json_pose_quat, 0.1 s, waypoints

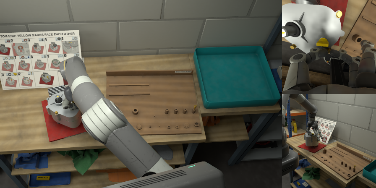R 621 292 166, 0 0 -100, 15 -99 0, 5, tips 0 -15 158, 30 104 172, 0 13 160, -30 106 171. Base. Camera -160 240 1441, 52 -15 -84, -21 -98 4
{"arm": {"position": [0.621, 0.292, 0.166], "rotation": [0.000, -0.997, -0.074, -0.001], "gripper": 0.005, "thumb": [0.000, -0.015, 0.158], "index": [0.030, 0.104, 0.172], "middle": [0.000, 0.013, 0.160], "ring": [-0.030, 0.106, 0.171]}, "base": [0.000, 0.000, 0.000]}

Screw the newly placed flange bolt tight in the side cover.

{"arm": {"position": [0.621, 0.294, 0.165], "rotation": [0.000, -0.928, -0.372, -0.001], "gripper": 0.011, "thumb": [0.000, -0.018, 0.158], "index": [0.030, 0.106, 0.171], "middle": [0.000, 0.015, 0.160], "ring": [-0.030, 0.108, 0.170]}}
